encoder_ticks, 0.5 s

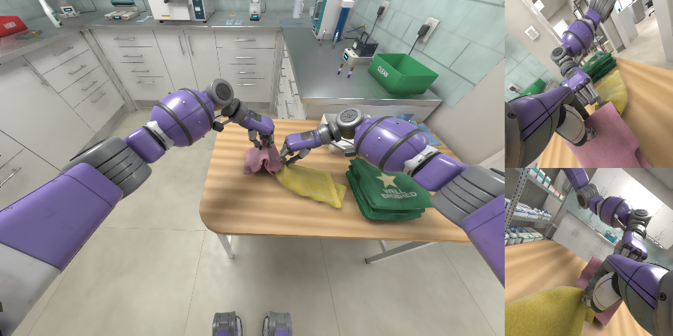R joints 82 40 -66 68 122 -65 -83, 540 -116 863, 0 33 -95, 0 95 33, 0, tips 15 39 123, 17 56 125, 7 45 63, -10 43 56. L joints 89 15 -61 61 95 -67 -62, 576 -40 900, 4 -15 -99, 5 99 -15, 0, tips 15 -36 123, 16 -58 125, 6 -45 62, -10 -43 55. Torso joints 433. Base. Head 0 52. Camera 161 0 1309, 62 0 -78, 0 -100 0
2983,2500,1302,2822,3438,1306,1106,0,15,39,123,17,56,125,7,45,63,-10,43,56,3061,2221,1353,2743,3127,1284,1345,0,15,-36,123,16,-58,125,6,-45,62,-10,-43,55,433,0,0,2048,2047,2636

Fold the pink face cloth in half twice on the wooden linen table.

2979,2510,1312,2846,3449,1311,1115,0,16,49,119,18,44,120,7,45,63,-10,43,56,3066,2259,1356,2814,3154,1305,1378,0,16,-48,120,18,-47,121,6,-44,63,-10,-42,56,433,0,0,2048,2047,2636
